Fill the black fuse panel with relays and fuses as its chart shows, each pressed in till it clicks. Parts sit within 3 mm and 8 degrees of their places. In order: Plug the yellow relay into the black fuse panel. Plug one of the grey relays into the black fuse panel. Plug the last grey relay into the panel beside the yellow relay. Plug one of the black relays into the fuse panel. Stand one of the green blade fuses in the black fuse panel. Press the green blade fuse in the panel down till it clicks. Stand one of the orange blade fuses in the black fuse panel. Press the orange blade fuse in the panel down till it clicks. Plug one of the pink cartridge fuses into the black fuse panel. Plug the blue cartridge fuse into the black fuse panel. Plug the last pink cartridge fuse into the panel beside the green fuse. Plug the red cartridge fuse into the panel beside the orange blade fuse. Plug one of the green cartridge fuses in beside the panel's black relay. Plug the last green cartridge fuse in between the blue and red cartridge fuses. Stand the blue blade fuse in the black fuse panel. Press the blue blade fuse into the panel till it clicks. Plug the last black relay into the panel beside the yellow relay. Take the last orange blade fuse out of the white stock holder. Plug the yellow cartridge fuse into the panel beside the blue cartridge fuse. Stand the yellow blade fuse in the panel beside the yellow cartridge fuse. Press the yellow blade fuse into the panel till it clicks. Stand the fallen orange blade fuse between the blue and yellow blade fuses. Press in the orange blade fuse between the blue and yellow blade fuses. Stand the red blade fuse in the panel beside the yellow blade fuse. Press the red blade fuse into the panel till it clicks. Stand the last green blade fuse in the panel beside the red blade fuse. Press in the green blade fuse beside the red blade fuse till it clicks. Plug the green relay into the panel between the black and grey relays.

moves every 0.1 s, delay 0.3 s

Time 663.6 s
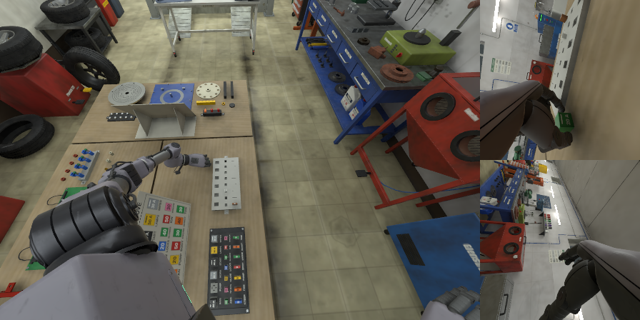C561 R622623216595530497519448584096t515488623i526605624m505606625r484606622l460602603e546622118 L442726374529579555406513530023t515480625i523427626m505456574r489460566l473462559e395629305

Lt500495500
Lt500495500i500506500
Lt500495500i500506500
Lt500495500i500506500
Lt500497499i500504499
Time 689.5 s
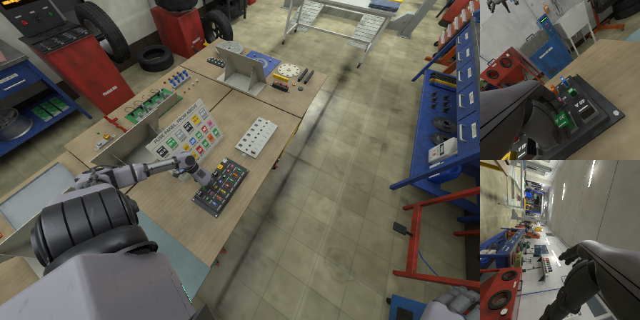C562 R624625211595530496520448583096t515488623i526605624m505606625r484606622l460602603e547623113 L449716325501600500419501558024t515473624i522434625m505434625r488457556l472460551e383624294

L500487500t500503500i500498500m500498500
L499475500t500505500i500495500m500495500r500501503l500501502
L499463501t500505500r500501505l500501504
L500457501t500502500i500498500m500498500r500501505l500501504
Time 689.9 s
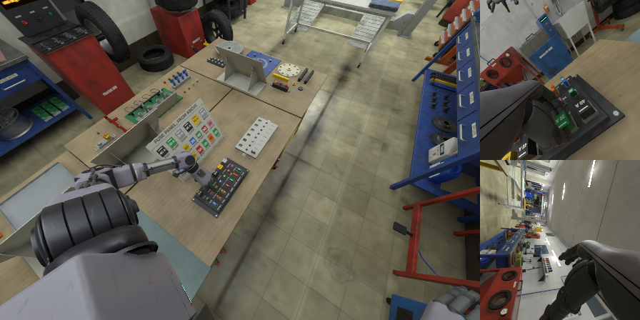C561 R625625211595530497519449584096t515488623i526605624m505606625r484606622l460602603e549624113 L449716324501600500418500558027t515475624i522432625m505432625r488457556l472460551e384624292

L500462500t500503500i500497500m500497500r500501505l500501504
L500472499t500506500i501494500m500493500r500501505l500501504
L501485499t500509500i501491500m500490500r500501504l500501503
Lt500510500i501490500m500490500l500501502
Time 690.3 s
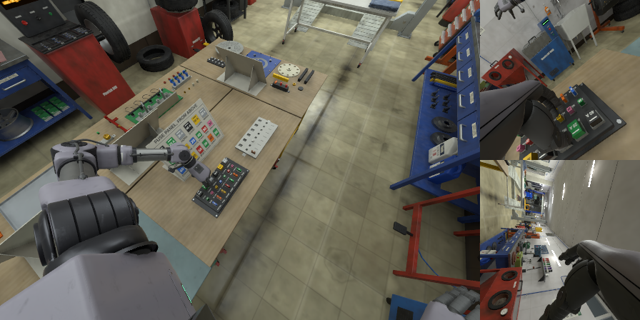C561 R625625211595530497519448584096t515488623i526605624m505606625r484606622l460602603e550624113 L449700324500600501418500558036t515479624i523428625m505428625r488458561l473461555e378604304

L500500499
hold
hold
hold
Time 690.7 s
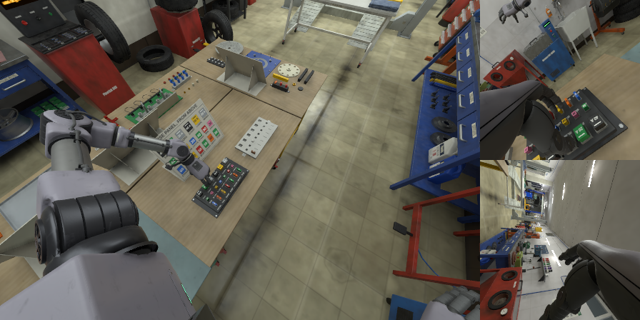C562 R623624211595530496520449583096t515488623i526605624m505606625r484606622l460602603e547623113 L449694325500600500419500558057t515489624i524417625m505417625r489460565l473462559e381586318

hold
hold
hold
hold
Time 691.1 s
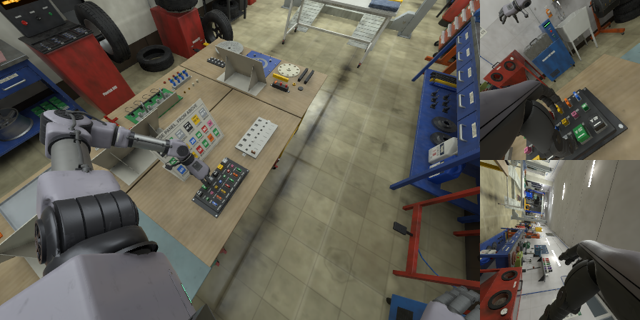C561 R625625211595530497519449584096t515488623i526605624m505606625r484606622l460602603e549624113 L449695324501600500418500558061t515491624i524415625m505415625r489460566l473462559e382587316

hold
hold
hold
hold
